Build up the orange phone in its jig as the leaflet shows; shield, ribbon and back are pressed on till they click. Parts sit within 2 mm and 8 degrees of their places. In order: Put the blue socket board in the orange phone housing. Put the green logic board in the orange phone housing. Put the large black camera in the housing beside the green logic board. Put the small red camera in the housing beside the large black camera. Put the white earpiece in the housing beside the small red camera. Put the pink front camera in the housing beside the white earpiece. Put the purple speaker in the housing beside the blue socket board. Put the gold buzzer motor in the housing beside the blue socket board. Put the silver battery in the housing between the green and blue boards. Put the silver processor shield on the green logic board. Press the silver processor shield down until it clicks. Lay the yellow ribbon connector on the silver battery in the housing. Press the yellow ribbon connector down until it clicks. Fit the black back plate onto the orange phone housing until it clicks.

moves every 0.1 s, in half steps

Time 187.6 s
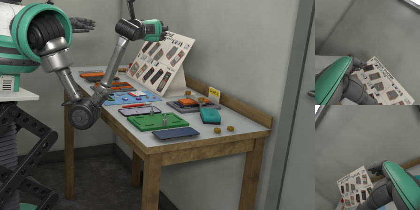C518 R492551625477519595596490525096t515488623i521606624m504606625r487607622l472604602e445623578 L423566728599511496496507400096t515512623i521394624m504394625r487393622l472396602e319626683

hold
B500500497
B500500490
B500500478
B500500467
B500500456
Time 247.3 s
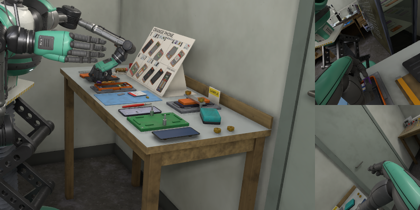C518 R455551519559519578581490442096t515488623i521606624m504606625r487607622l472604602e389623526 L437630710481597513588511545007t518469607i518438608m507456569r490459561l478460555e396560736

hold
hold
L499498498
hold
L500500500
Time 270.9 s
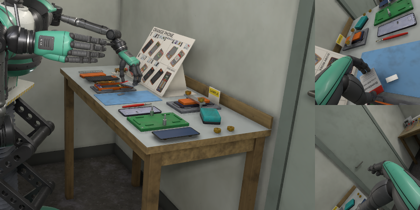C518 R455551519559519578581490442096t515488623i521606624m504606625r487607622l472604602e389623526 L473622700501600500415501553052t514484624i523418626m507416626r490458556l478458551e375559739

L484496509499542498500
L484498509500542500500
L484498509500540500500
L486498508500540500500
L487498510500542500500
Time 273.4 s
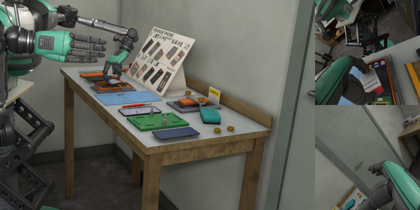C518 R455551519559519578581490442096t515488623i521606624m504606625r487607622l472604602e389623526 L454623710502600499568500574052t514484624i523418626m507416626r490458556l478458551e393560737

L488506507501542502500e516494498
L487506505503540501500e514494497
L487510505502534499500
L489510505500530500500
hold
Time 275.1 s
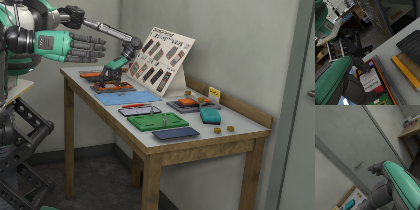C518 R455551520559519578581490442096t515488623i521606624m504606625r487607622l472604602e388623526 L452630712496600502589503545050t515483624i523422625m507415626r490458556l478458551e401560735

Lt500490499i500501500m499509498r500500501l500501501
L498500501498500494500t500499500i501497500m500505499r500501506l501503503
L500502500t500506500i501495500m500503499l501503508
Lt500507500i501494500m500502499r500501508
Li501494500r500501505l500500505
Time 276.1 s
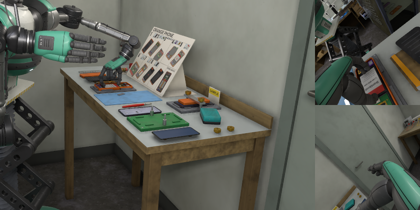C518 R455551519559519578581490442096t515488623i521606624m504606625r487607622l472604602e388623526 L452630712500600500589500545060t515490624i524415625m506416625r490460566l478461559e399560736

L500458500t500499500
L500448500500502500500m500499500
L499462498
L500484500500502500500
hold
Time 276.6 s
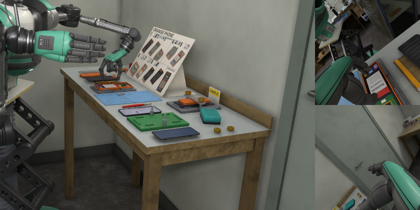C518 R455551519559519578581490442096t515488623i521606624m504606625r487607622l472604602e388623526 L452621712501600500590499544057t515489624i523417625m506417625r490460566l478461559e397559736

hold
Lt500501501i500499501m500501500
Lt500506501i499493501m500510497
Lt500513501i496486501m499529481
Lt500518499i494482499m500534463
Lt500516498i493486497m501526460
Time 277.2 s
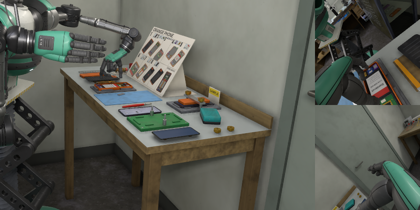C518 R455551519559519578581490442096t515488623i521606624m504606625r487607622l472604602e388623526 L452621712501600500590499544062t515499625i521405626m505439613r490460566l478461559e397559736

Lt500510498m501511473
hold
Lm500501494
Lm500500496
hold
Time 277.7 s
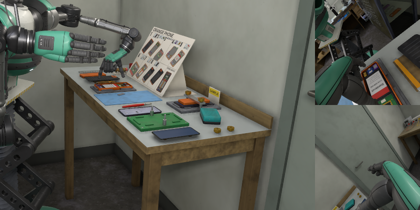C518 R455551519559519578581490442096t515488623i521606624m504606625r487607622l472604602e388623526 L452621712501600500590499544071t515512623i515395623m506457576r490460566l478461559e397559736

hold
hold
L503496497500488500500t500496501i500511502
L508494493500474500500t500490501i500517499
L511496489500464500500t500488501i500516495
L512498487500462500500t500489499i500513488
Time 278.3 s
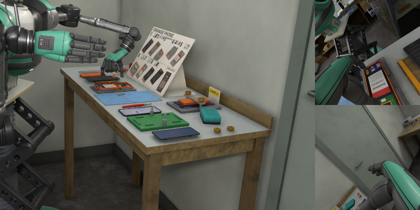C518 R455551519559519578581490442096t515488623i521606624m504606625r487607622l472604602e388623526 L453620711501600500583499556054t515503624i515412623m506457575r490460566l478461559e396559736

L512498487500462500500t500490494i501512485
L512496487500462500500t500488488i501511489
L510498487500460500500t500488484i501509495
L510500487500460500500t500489488i500502499
L510500487499462498500t501491494i500501499
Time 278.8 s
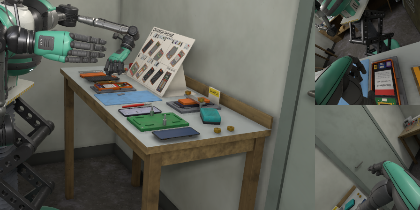C518 R455551519559519578581490442096t515488623i521606624m504606625r487607622l472604602e388623526 L456620708500600500562500579029t516485610i516427608m506457575r490460566l478461559e394559737

L512500487499462498500t500494499i501508497m500500498r500500499l501500499
L512500487500460500500t500499499i500502500m500500499r500500501l501500500
L512502487500460500500t500499499i500502500r500500501
L512504487499462498500t502488496i502510497m500500498r500500498l500500499
L510504487499462498500t501500500i500499501m500500501r499500500l500500501
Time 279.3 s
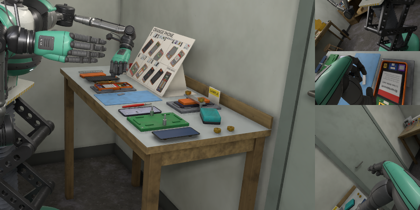C518 R455551519559519578581490442096t515488623i521606624m504606625r487607622l472604602e388623526 L459621704500600500529500596016t516476606i517433606m506457573r490460566l479461559e389559738

L511504489500462500500t500501500i499496501r500500501l500500501
L510504487500460500500r500500501l500500501
L510506487500460500500
L510506487499462498500e472506501
L509508490499462498500e474506500
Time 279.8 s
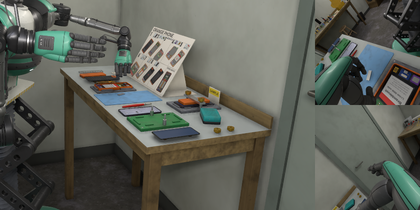C518 R455551519559519578581490442096t515488623i521606624m504606625r487607622l472604602e389623526 L462622701500600500495500600019t516477606i517429607m506457574r490460566l479461560e384559739

L509510490499462498500e474506500
L511508489500460500500e474500500
L508510488500460500500e478502500
L509510490499460498500e477500503
L507512491499462498500e479500502
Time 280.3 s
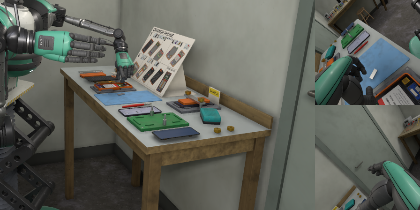C518 R455551519559519578581490442096t515488623i521606624m504606625r487607622l472604602e389623525 L464625698500600500461500592019t516477606i517429607m506457574r490460566l479461560e378560739

L506514493500462500500e479500502
L505514491502462499500e481500501
L506514493502460499500e483500501
L506514493500462500500e485500500
L504514494500464500500
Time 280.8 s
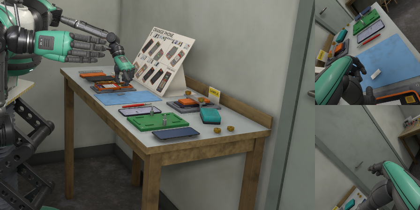C518 R455551519559519578581490442096t515488623i521606624m504606625r487607622l472604602e389623526 L466628696500600500433500574019t516477606i517429607m506457574r490460566l479461560e374560739

L502512495499468498500
L501506497499480498500
hold
L500500500
hold
hold
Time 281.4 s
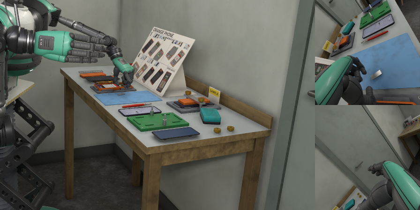C518 R455551519559519578581490442096t515488623i521606624m504606625r487607622l472604602e389623526 L466630696501600500423501564019t516477606i517429607m506457574r490460566l479461560e372559739

L499516477500496500500t501496500i501505500
L498532458500494500500
L497538460500494500500t501496500i501505500
L499530481i500504500
L500520494t500498500
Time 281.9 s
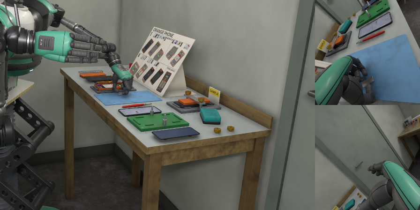C518 R455551519559519578581490442096t515488623i521606624m504606625r487607622l472604602e389623526 L466637689500600500420501561011t518472606i518435608m506457574r490460566l479461560e376559739

Lt500498500
Lt500497500
Lt500499499i500503499m500500499r500500499l500500499
Lt500499500i500502500m500499500r500499500l501500500
Lt500497500i500505500r500500501l501500500
Lt500496501i500504501m500500501r500500501
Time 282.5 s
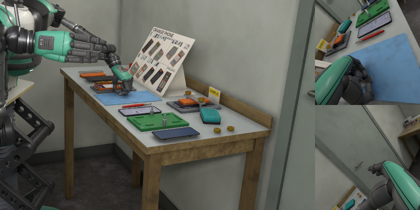C518 R455551519559519578581490442096t515488623i521606624m504606625r487607622l472604602e389623526 L466638689501600500421501561006t517468606i518439608m506456574r490460566l479461560e377559739

Li501505500
Lt500497500i501505500
Lt500501500i500501500
Lt500499498i500502498m500500499r500500499l500500499
Li500503497m500500497r500500497l500500498
L498498501t501497498i501504498l500500497
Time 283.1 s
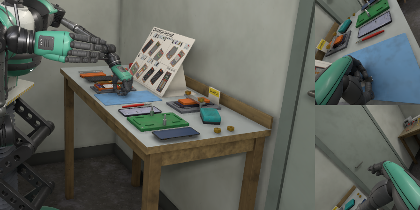C518 R455551519559519578581490442096t515488623i521606624m504606625r487607622l472604602e389623526 L466638689501600500421501561003t517467606i518442608m506457574r490460566l479461559e377559739

L500490500m500500497r500500497
L501480502500496500500t500497499m500500497r500500497l500500497
L501474508500488500500m500500497r500500497
L500472515500476500500m500500497l500499498
L498474522500468500500
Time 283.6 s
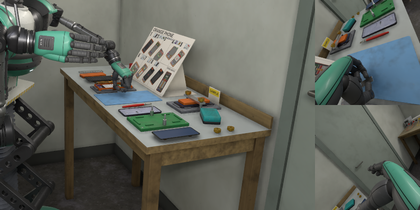C518 R455551519559519578581490442096t515488623i521606624m504606625r487607622l472604602e389623526 L466633691501600500416501554002t518467606i519442608m506457568r490460561l479461555e374559739

L499480529500464500500m500499498r500499499l500499499
L498486533500462500500
L499488535500460500500e475504497
L499490535501460502500r500499499e480506498
L499492535500462500500
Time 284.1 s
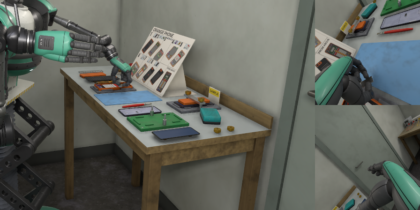C518 R455551519559519578581490442096t515488623i521606624m504606625r487607622l472604602e389623526 L466630698501600499404501527003t518467607i519442608m506456566r490459560l478460554e367559738

L500496537500462500500
L500498537500460500500
L500500537501460502500
L497500536501462502500
L497502536500462500500
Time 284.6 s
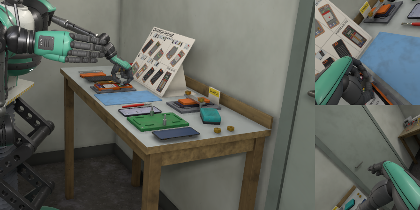C518 R455551519559519578581490442096t515488623i521606624m504606625r487607622l472604602e389623526 L466629708500600499400500490003t518467607i519442608m506456566r490458559l478460554e365559738

L499502535502462499500
L500504537502460499500
L501508534500464500500
L499514529500470500500e509508501
L499512520501478502500e505510502
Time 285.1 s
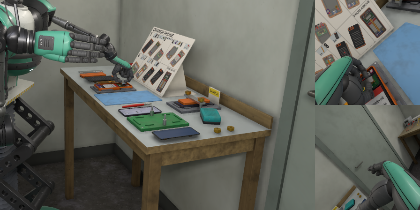C518 R455551519559519578581490442096t515488623i521606624m504606625r487607622l472604602e389623526 L465631717501600499408500460003t518467607i519442608m506456566r490458559l478460554e366560738

Le503508501
hold
hold
hold
L501510502499500498500
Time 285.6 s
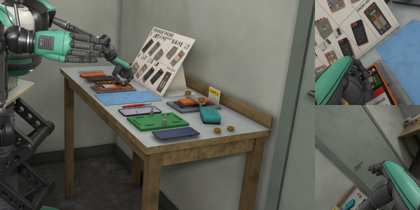C518 R455551519559519578581490442096t515488623i521606624m504606625r487607622l472604602e389623526 L465631718500600499411500455003t518467607i519442608m506456566r490458559l478460554e366561738

L501518502499498498500
L501516502
L500506500t500498499i500503499
Lt500499500i500501500
Lt500501500i500499500
